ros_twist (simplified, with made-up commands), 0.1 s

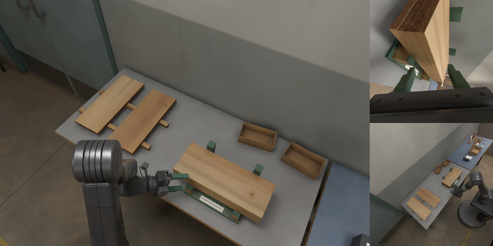R 508 45 128, 66 -66 -36, 37 -13 92, 68. Base. Camera 124 -196 1148, 51 31 -80, 52 -86 0

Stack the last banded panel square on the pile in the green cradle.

twist: {linear: {x: -0.004, y: 0.290, z: -0.035}, angular: {x: -0.29, y: -0.02, z: 0.56}}
gripper: {position: 0.076}
cmd_vel: {linear: {x: 0.000, y: 0.000}, angular: {z: 0.00}}
